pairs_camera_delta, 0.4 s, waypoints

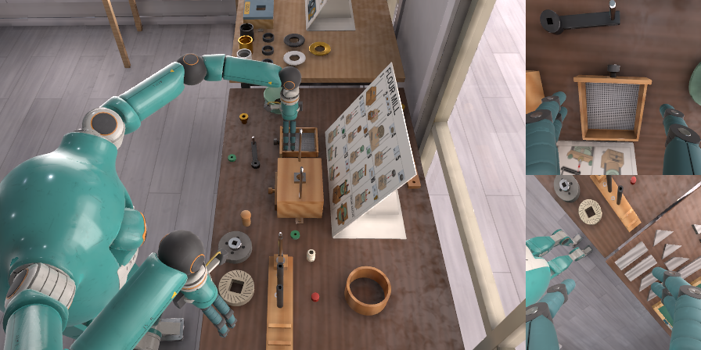R -119 266 908, 4 61 79, 79 47 -40, 107, tips 0 -63 145, 12 62 147, -12 62 146. L 92 -153 1583, 5 61 79, 5 -79 61, 126, tips 0 75 146, 12 -74 147, -12 -74 147. Base. Camera 1221, -3 -62 -79

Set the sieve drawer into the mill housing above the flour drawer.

R: position x=+0 y=+0 z=+0 grip=+1 thumb thumb_x=+0 thumb_y=+0 thumb_z=+0 index index_x=+0 index_y=+0 index_z=+0 middle middle_x=+0 middle_y=+0 middle_z=+0 | L: position x=-3 y=+29 z=+35 rotation rx=-0.7 ry=-1.0 rz=+0.2 grip=-1 thumb thumb_x=+0 thumb_y=+0 thumb_z=+0 index index_x=+0 index_y=+0 index_z=+0 middle middle_x=+0 middle_y=+0 middle_z=+0 | base forward=+0 left=+0 turn_left=+0.0
